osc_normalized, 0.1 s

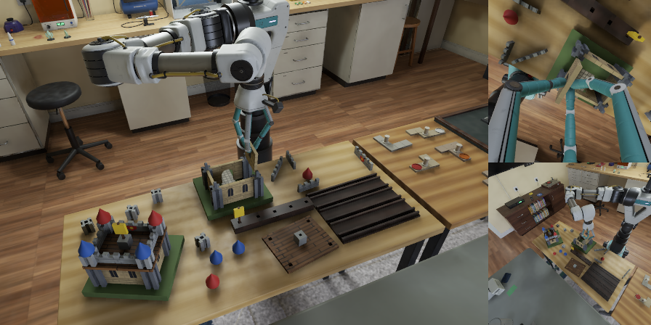R 406 -269 166, -11 2 -99, -17 -98 0, 4, tips 0 -12 199, 5 4 198, -5 4 199. Base. Camera 1082 -665 720, -69 38 -61, 51 86 -4

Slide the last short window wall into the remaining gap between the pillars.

[0.000, 0.000, -0.006, 0.014, -0.009, 0.001, 1.00, 0.000, 0.000, 0.000, 0.000, 0.000, 0.000, 0.000, 0.000, 0.000, 0.000, 0.000, 0.000]
